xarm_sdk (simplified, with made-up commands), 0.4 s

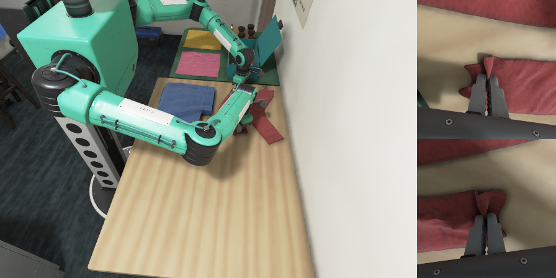R 598 22 15, 0 1 -100, 47 -88 0, 4. L 598 287 15, 0 0 -100, -45 -89 0, 4. Base. Camera 504 -701 804, -4 63 -77, 100 9 3
right.set_servo_cartesian([598.1, 22.0, 14.7, -179.8, -0.2, 28.2])
right.set_gripper_position(33)
left.set_servo_cartesian([598.5, 287.4, 14.6, 179.8, -0.2, -27.0])
left.set_gripper_position(32)
base.move(0.0, 0.0, 0.0)

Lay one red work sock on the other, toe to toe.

right.set_servo_cartesian([606.3, 23.0, 28.9, -179.6, 0.2, 27.7])
right.set_gripper_position(49)
left.set_servo_cartesian([605.8, 286.7, 29.2, 180.0, 0.4, -27.1])
left.set_gripper_position(48)
